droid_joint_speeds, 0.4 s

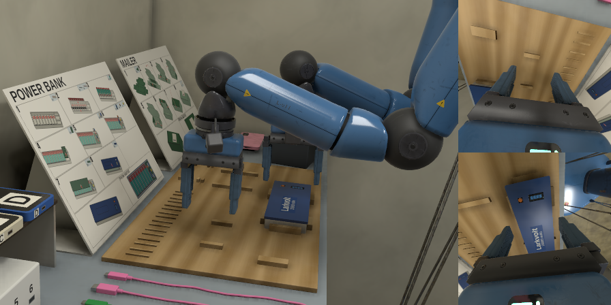R joints -29 3 108 3 -112 -60, 394 -30 75, -4 3 -100, -100 0 4, 94. L joints -2 15 94 0 -109 -88, 521 199 84, 0 0 -100, 100 1 0, 72. Torso joints 733. Base. Camera 359 1089 435, 14 -95 -28, -98 -17 7

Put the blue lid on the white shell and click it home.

[0.45, 0.01, 0.06, -0.01, -0.09, -0.45, 0.00, 0.00, 0.00, 0.00, 0.00, 0.00, 0.00, 0.23, 0.000, 0.000, 0.000, 0.000]
